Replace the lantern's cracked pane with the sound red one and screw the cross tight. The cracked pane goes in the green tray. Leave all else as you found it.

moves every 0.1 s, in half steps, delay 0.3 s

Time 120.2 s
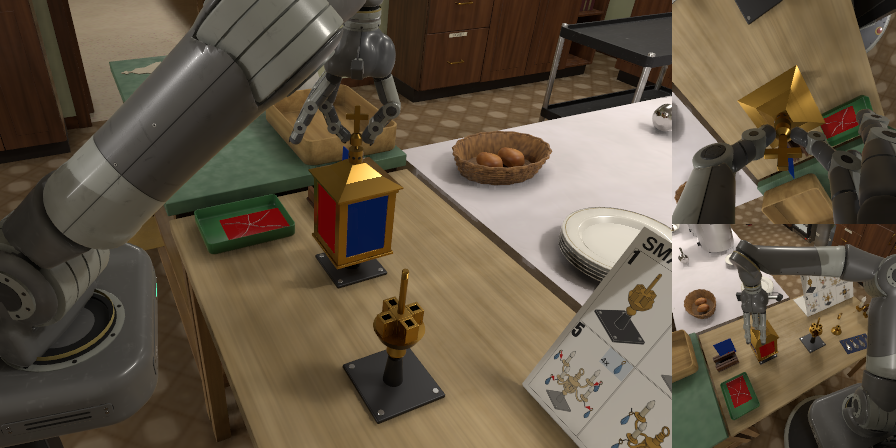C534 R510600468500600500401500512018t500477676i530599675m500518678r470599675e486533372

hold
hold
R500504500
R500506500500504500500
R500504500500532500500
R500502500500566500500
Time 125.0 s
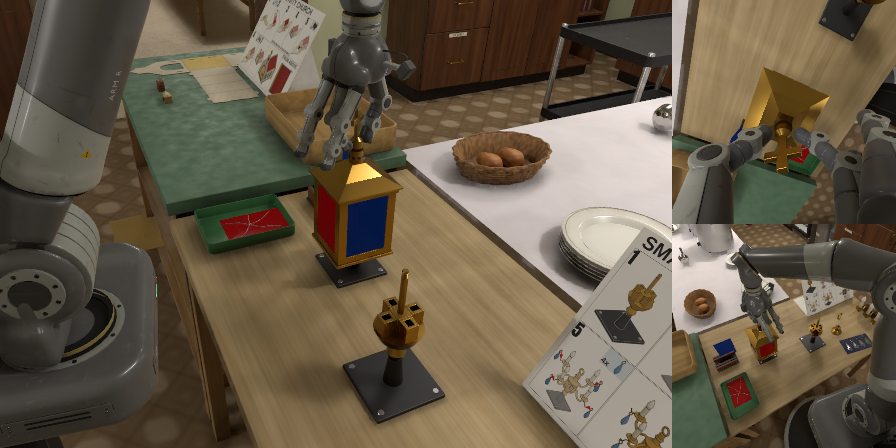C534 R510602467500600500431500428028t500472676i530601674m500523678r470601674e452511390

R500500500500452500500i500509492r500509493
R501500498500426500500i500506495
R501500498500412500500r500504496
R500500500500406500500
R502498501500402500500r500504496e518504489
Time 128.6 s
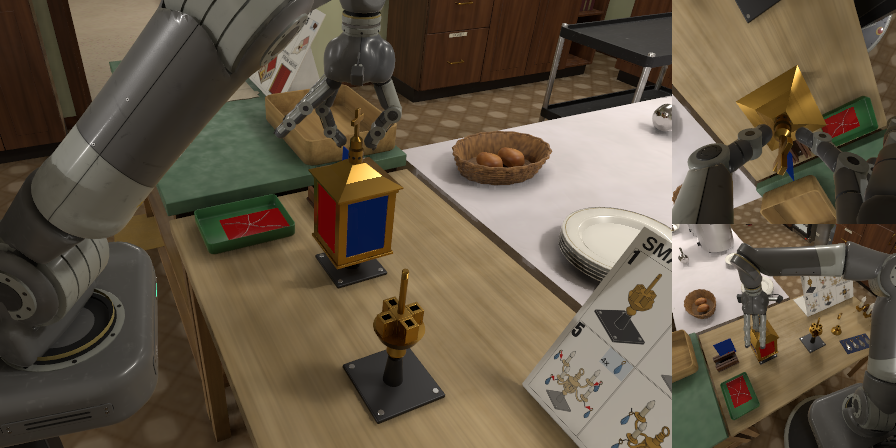C534 R510602468500600500401500511030t500472676i530624657m500525678r470621660e480527373

Rt500499500m500495500
Rt500499500m500495500
Rt500506498m500493497r500504496
Rt500519493i500496504m500477489r500501499
Rt500529487i500493506m500463479r500498502
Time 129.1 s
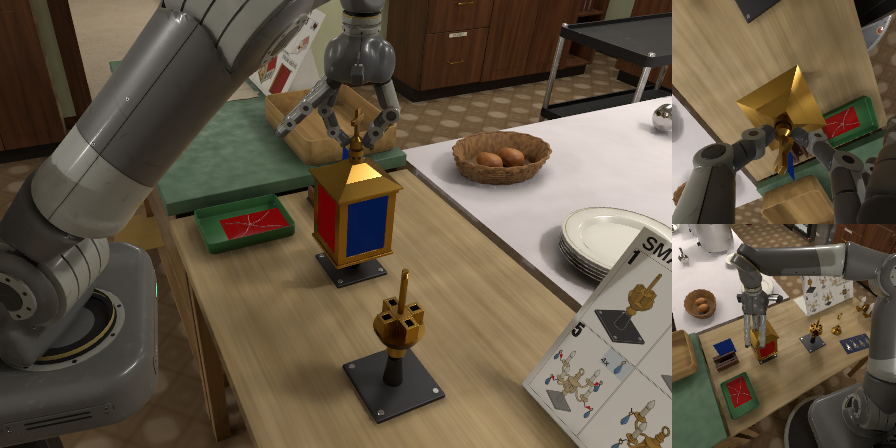C534 R509602468500600500401500511020t500475676i530624657m500518679r470620661e480527373

Rt500532485i500493506m500458475r500495504
R500498500500504500500i500492506m500458475r500494505
R500498500500530500500i500492506r500493505e498498499
R500498500500562500500i500492506r500494504
R501498498500584500500i500492505
R501498498500594500500e484486506
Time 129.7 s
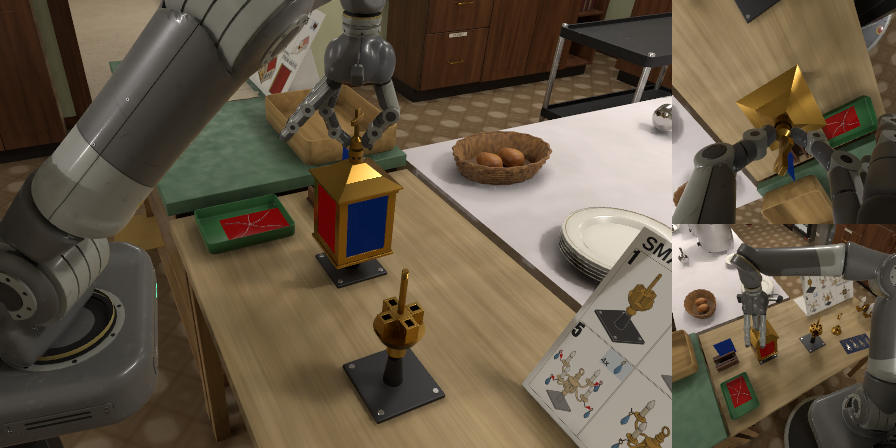C534 R510602468500600500401500513015t500479675i530617664m500517677r470615665e480527374

R501498498500596500500i500496503r500502498
R501498498500596500500i500494503
R501498498498598499500i500495502
R500498500498600499500i500502499m500457474e463476521
R501498498500602500500
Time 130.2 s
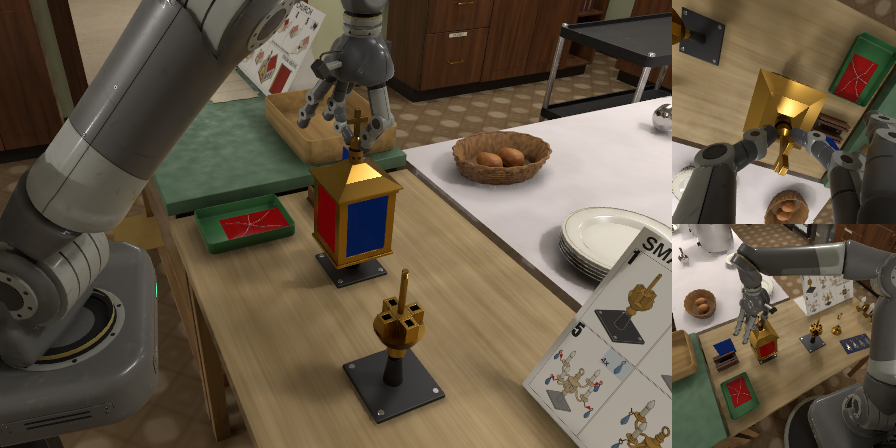C534 R510602468500600500438500579015t500479675i530606671m500517677r470604673e476524375

R501498498501602498500
R501498498500602500500
R501498498500600500500
R501498498500600500500e480490511
R501498498500602500500
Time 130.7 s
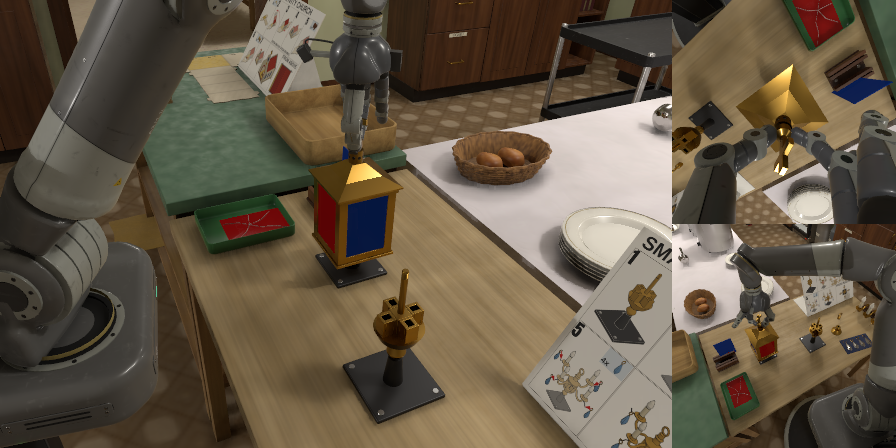C534 R510603468500600500530500596015t500479675i530605672m500517677r470602674e467518380

R501498498500602500500
R501498498500602500500
R501498498500602500500e485492510
R501498498500600500500
R501498498500602500500
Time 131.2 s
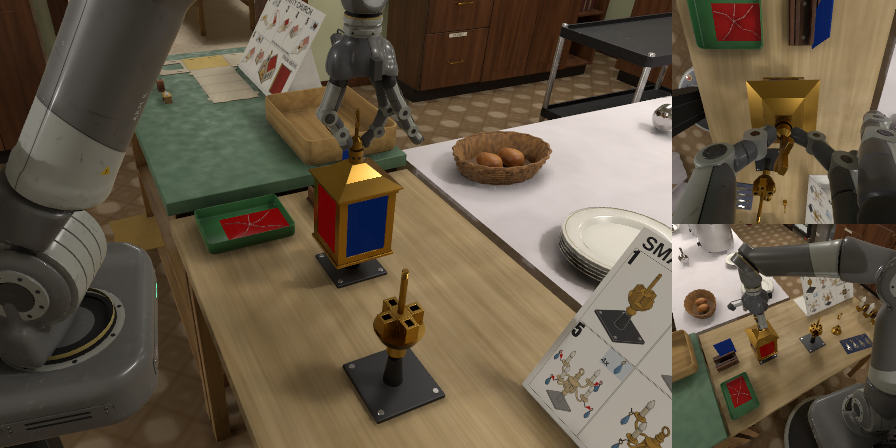C534 R510603468500600500596500529015t500479675i530606671m500517677r470602674e461515384

R501498498500602500500
R501498498500602500500
R501498498500602500500e490496507
R501498498500600500500
R501498498500598500500
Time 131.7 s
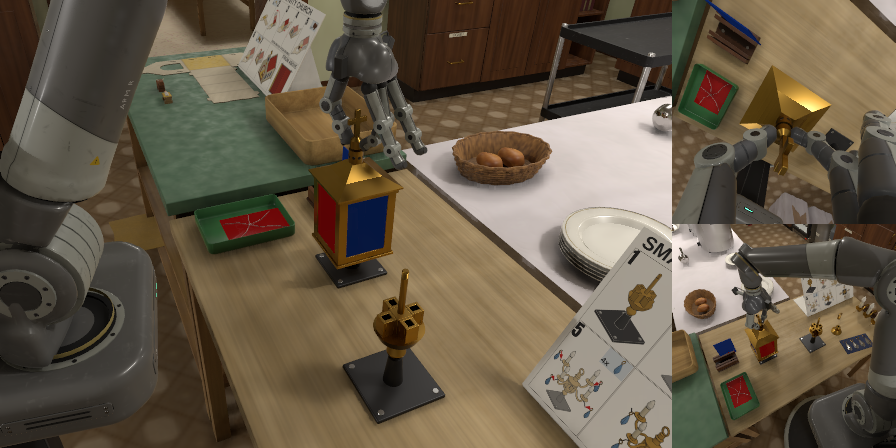C534 R510603467500600500577500436015t500479675i530606671m500517677r470602674e456513387

R499498498500596500500
R499498498500596500500
R501498498500594500500
R501498498500586500500
R499498498500568500500e496500501
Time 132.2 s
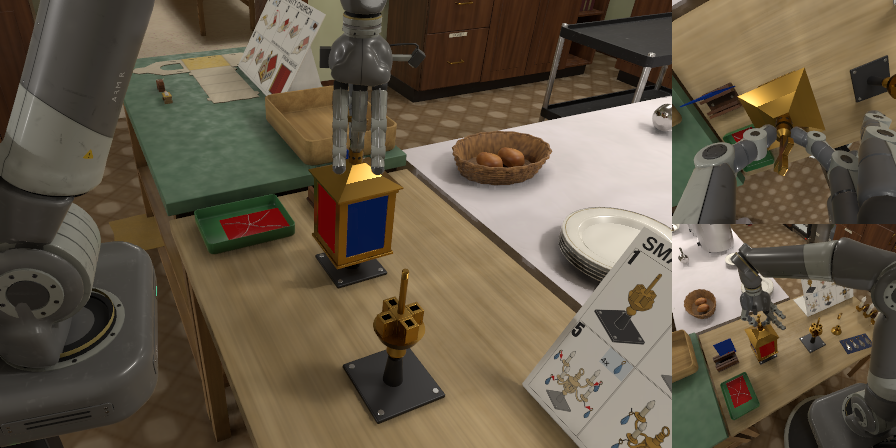C534 R510603467500600500501500400015t500479675i530606671m500517677r470602674e453512390

R501498498500536500500
hold
hold
Rt500525488i500501499m500463479r500506497
Rt500511496i500501500m500483493r500502499
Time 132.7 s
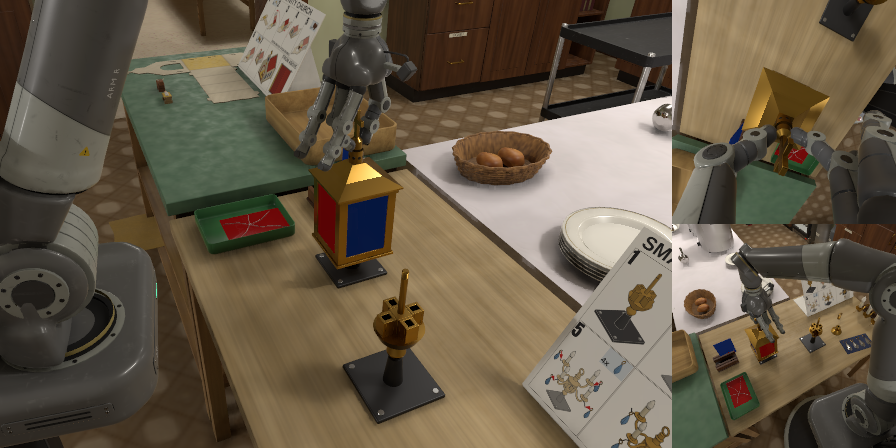C534 R510603467500600500430500428015t500479675i530606671m500517677r470602674e451511391

Rt500499500i500501500m500500501r500499500
Rt500498500m500501500
Rt500497500m500502500r500498501
Rt500497499m500503499r500497502
Rt500496500i500508494m500506500r500507496
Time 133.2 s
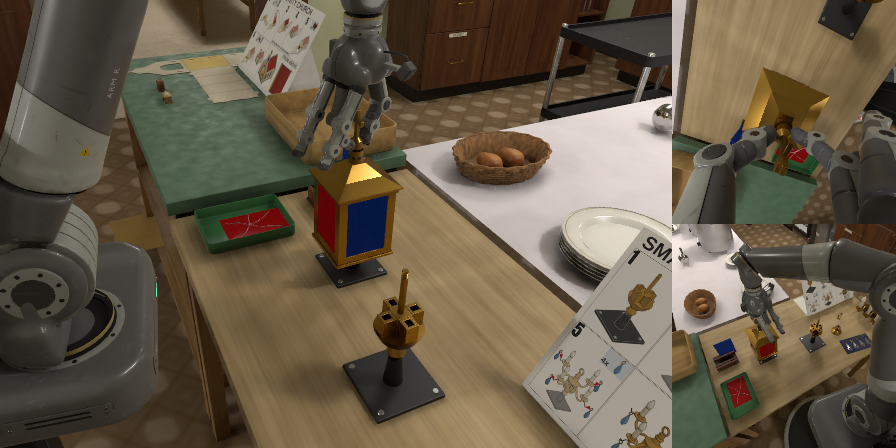C534 R510603467500600500430500428017t500478676i530606672m500518678r470604673e451511391

Ri500507495r500515490
Ri500514490r500516489
Rt500499500i500512491r500509493
R498500499500498500500i500509493r500507494
R498500499500472500500i500505496r500508493
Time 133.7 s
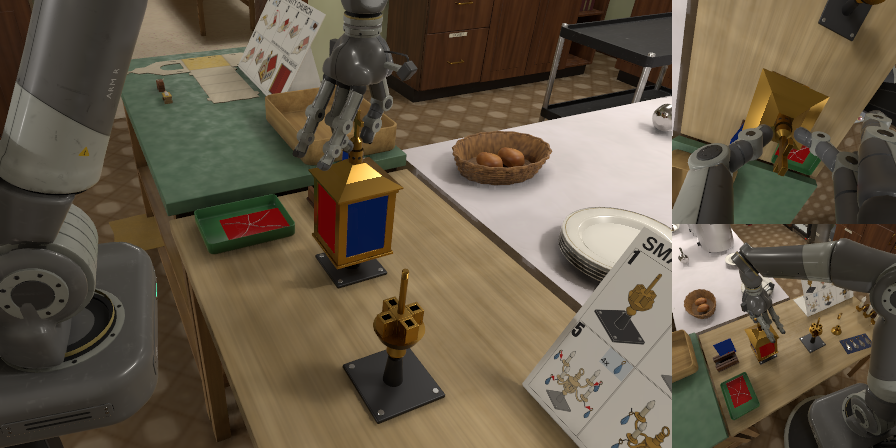C534 R510602467500600500430500428028t500473676i530608670m500524678r470608670e451511391

R500500500500440500500i500505496
R502500499500418500500i500505496
R502500501500408500500i500505495r500502498
R500500500500404500500i500504496
R500500500500404500500i500504496e514504487
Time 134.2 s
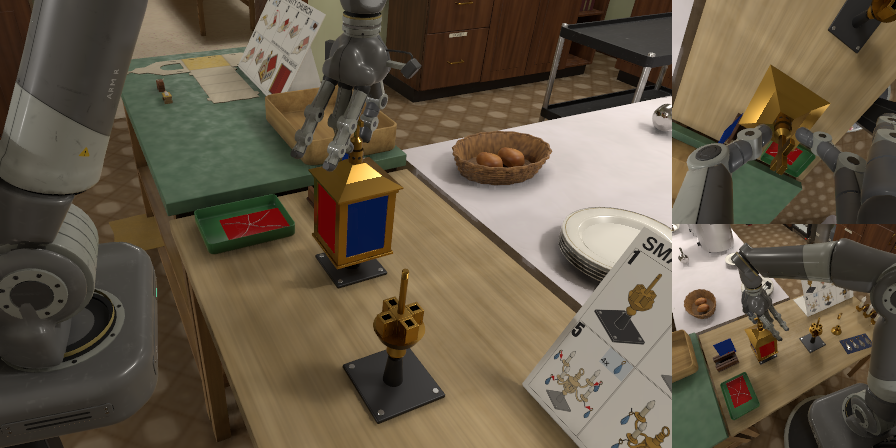C534 R510602467500600500449500414030t500472676i530619662m500525678r470622659e451511391

R501500498500404500500i500503497
R501500498502402501500
R499500502502400501500
R499500502500398500500i500503497e520506489
R502500501500398500500i500503497
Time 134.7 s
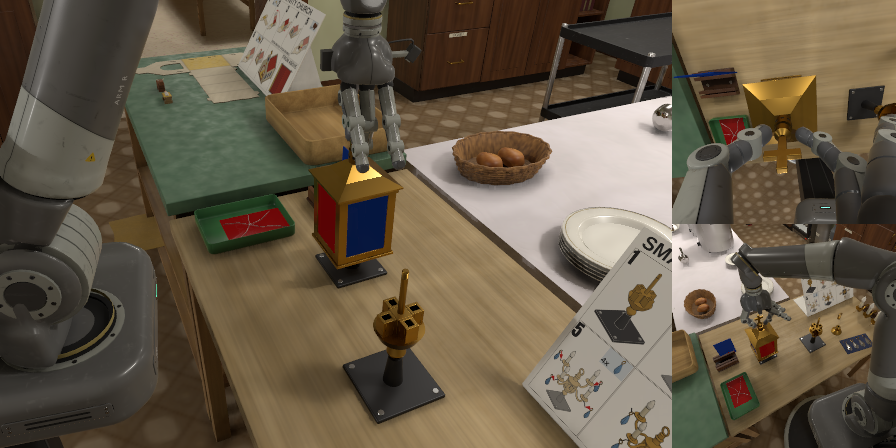C534 R510603467500600500537500407030t500472676i530620661m500525678r470624657e454512388

R501500498500398500500i500503497
R500500500500400500500i500503497
R499500502500400500500i500504496e522510488
R500500500500400500500
R500500500500398500500i500506495
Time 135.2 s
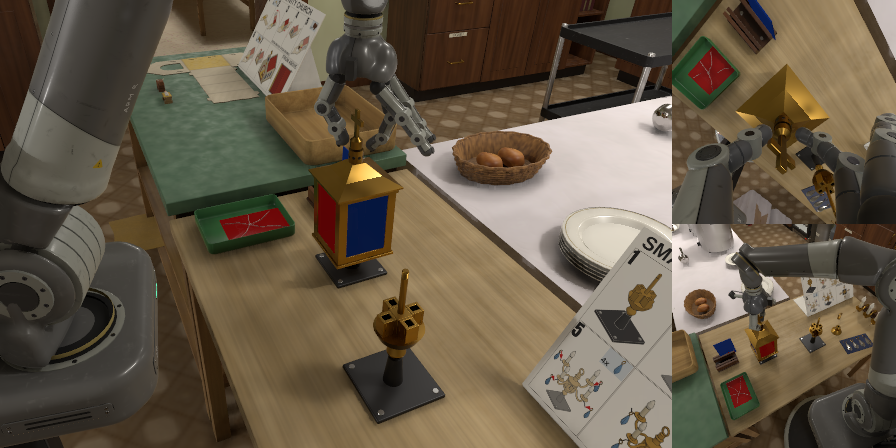C534 R510603467500600500598500479030t500472676i530617664m500525678r470624657e458513385

R498500501500398500500
R500500500500400500500e527514487
R501500498498400499500i500505496
R501500498500400500500i500505496
R498500501500398500500i500505496
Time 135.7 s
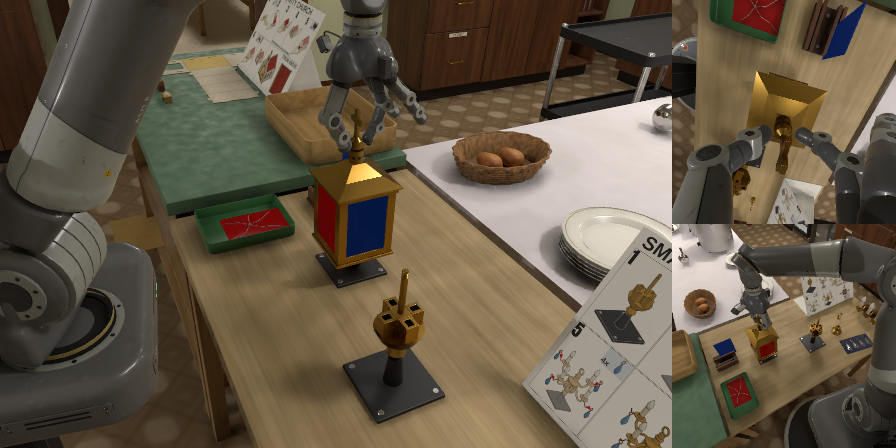C534 R510603468500600501578499563030t500472676i530617664m500525678r470624657e463516382

R498500499500398500500i500504496e526516489
R500500500498398499500
R500500500498400499500
R500500500500402500500e524516488
R501500498500402500500
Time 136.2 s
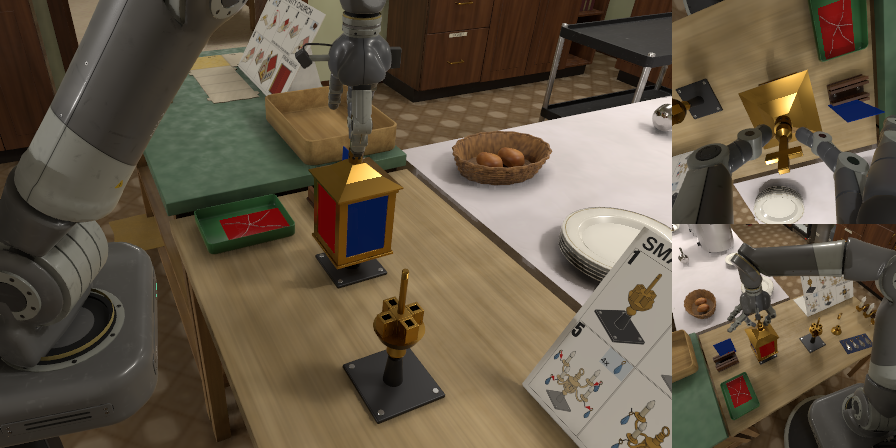C534 R510603468500600501481499598030t500472676i530623659m500525678r470624657e470520378

R501500498500406500500
R498500501500414500500e519516493
R498500499500432500500
R502500499500466500500
hold
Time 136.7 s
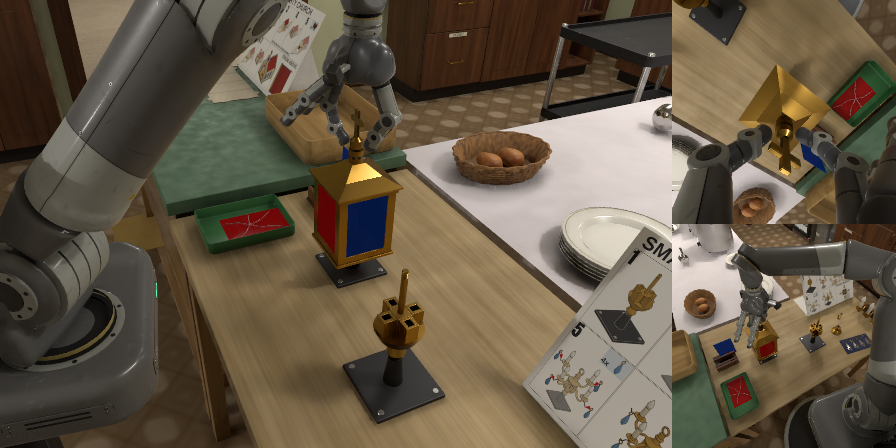C534 R510603467500600500409500542030t500472676i530624657m500525678r470624657e476524375

R498500501
hold
Rt500504500m500495500
hold
Rt500504500m500495500
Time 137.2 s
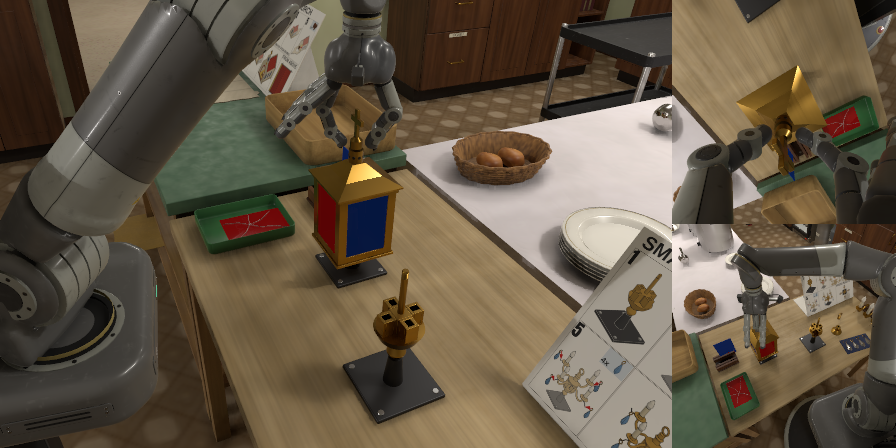C534 R510603467500600500401500512030t500472676i530624657m500525678r470624657e478525374

Rt500504500m500495500
Rt500504500m500495500
Rt500500501m500499500
Rt500509497i500498502m500486494r500498502
Rt500520491i500494505m500469484r500494505
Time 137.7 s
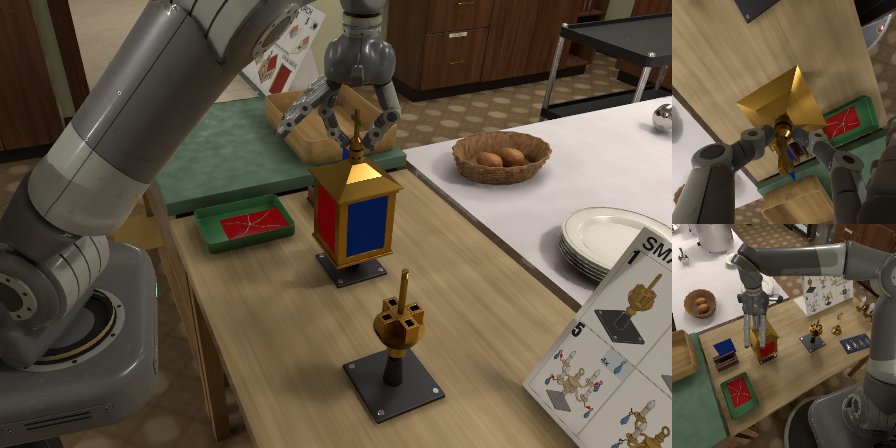C534 R510603467500600500401500512020t500477676i530624657m500520679r470624657e478525374

Rt500530485i500493506m500456474r500493506
Ri500492506m500458475r500492506
R500498500500512500500t500529486i500492506m500457475r500492506
R500498500500542500500i500492506r500492506
R500498500500572500500i500492505r500492505e488490507
R500498500498588499500i500492505r500492505
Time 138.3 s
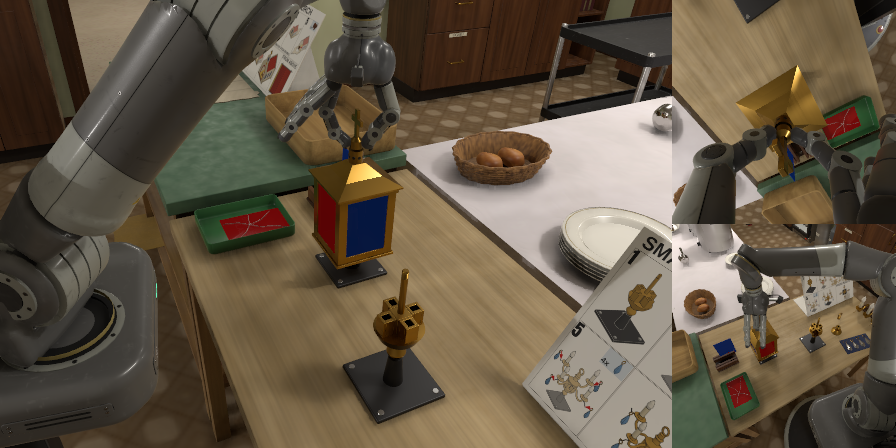C534 R510603467500600500401500512015t500479675i530618663m500517677r470618663e478525374

R500498500498596499500i500492505r500492505
R500498500501600498500i500492505r500492505e463472519
R501498498501600498500i500492504r500492504
R501498498500602500500
R502498499500602500500i500495502r500495502
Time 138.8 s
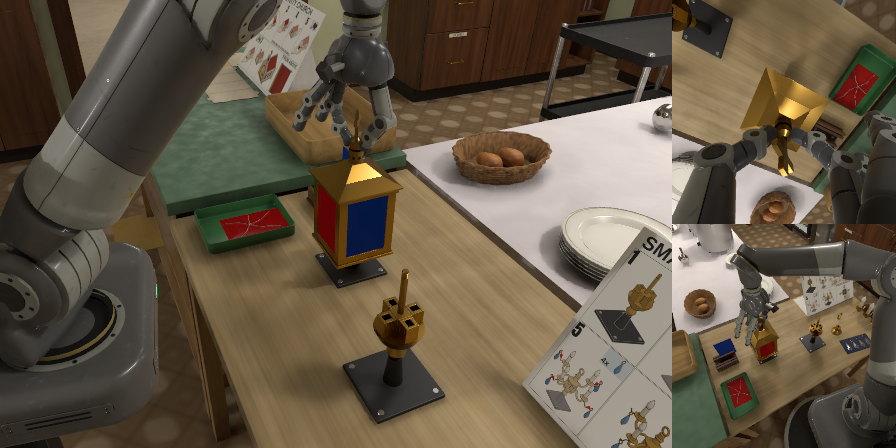C534 R510603467500600499430500571015t500479675i530605671m500517677r470605671e474522377

R502498499500600500500
R502498499500602500500
R502498499500602500500
R501498496498602499500e480492511
R501498496498602499500
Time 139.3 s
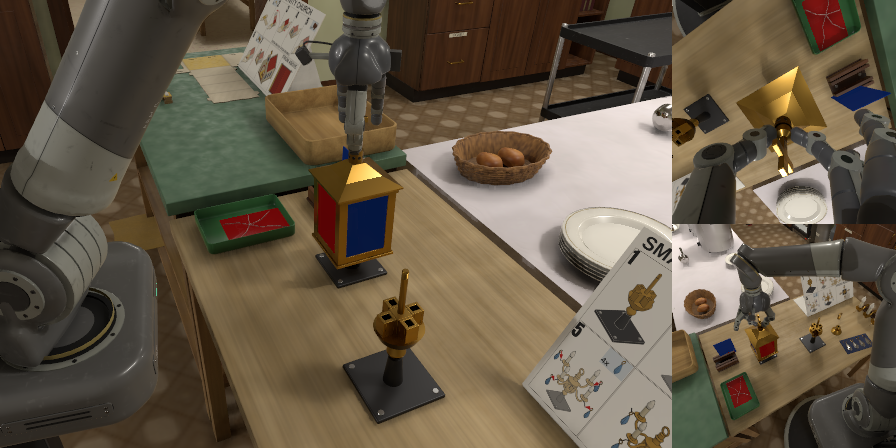C534 R510603468500600500520500598015t500479675i530596675m500517677r470596675e465517381

R501498496500602500500
R501498496500602500500
R501498496500602500500e485494508
R499498496500600500500
R499498496500600500500
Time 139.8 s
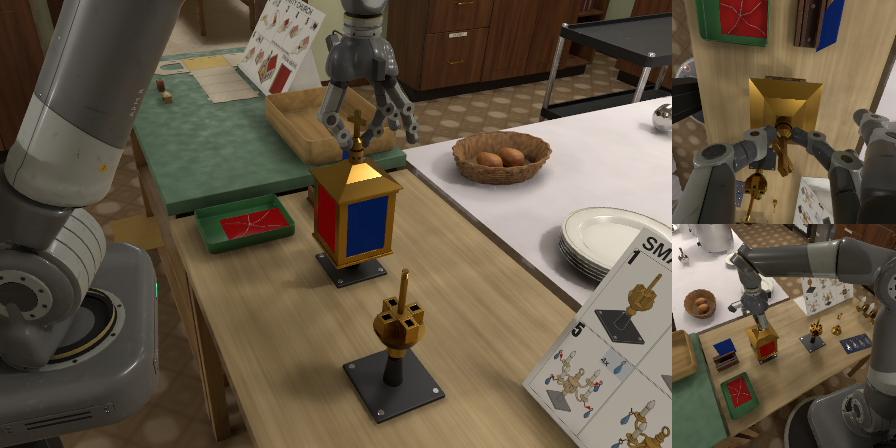C534 R510603468500600500593500537015t500479675i530596676m500517677r470596676e460514385

R499498496498602499500
R499498496500602500500
R499498496500598500500
R499498496500596500500e492496506
R499498498500598500500
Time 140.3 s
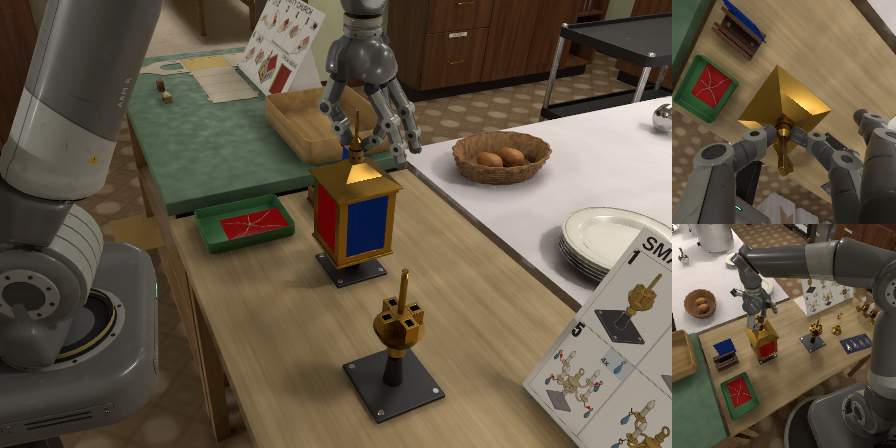C534 R510603467500600500588500452015t500479675i530596676m500517677r470596676e455512388

R499498498500596500500
R499498498500596500500
R499498498500596500500
R499498498500592500500
R499498498500582500500
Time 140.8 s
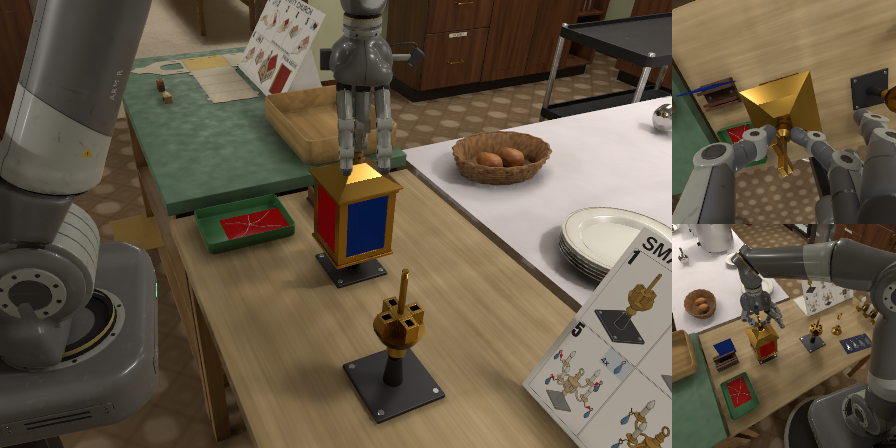C534 R510603467500600500503500400015t500479675i530596676m500517677r470596676e452511390

R499498498500554500500
R499498498500522500500
hold
hold
Rt500519492m500471486
